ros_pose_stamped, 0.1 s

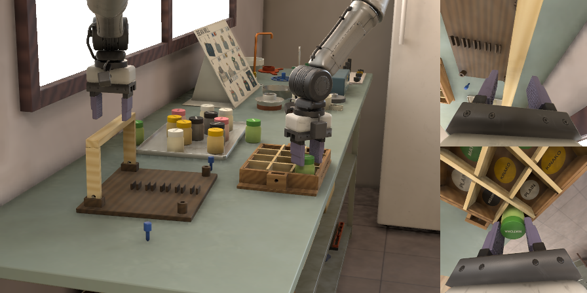R -150 45 72, 0 -1 -100, -48 -88 0, 39. L 198 310 179, 0 0 -100, 93 36 0, 55. Base. Camera -806 1523 539, 50 -83 -27, -85 -52 2
right_pose: {position: {x: -0.1495, y: 0.0446, z: 0.0722}, orientation: {x: 0.969, y: -0.246, z: 0.001, w: 0.003}}
right_gripper: {position: 0.0392}
left_pose: {position: {x: 0.1983, y: 0.3097, z: 0.1794}, orientation: {x: 0.566, y: 0.824, z: 0.001, w: 0.002}}
left_gripper: {position: 0.0548}
base: {forward: 0.0000, left: 0.0000, turn_left: 0.000}

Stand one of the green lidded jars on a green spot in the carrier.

right_pose: {position: {x: -0.1495, y: 0.0448, z: 0.0698}, orientation: {x: 0.969, y: -0.246, z: 0.001, w: 0.002}}
right_gripper: {position: 0.0295}
left_pose: {position: {x: 0.1983, y: 0.3098, z: 0.1794}, orientation: {x: 0.566, y: 0.824, z: 0.001, w: 0.002}}
base: {forward: 0.0000, left: 0.0001, turn_left: 0.000}
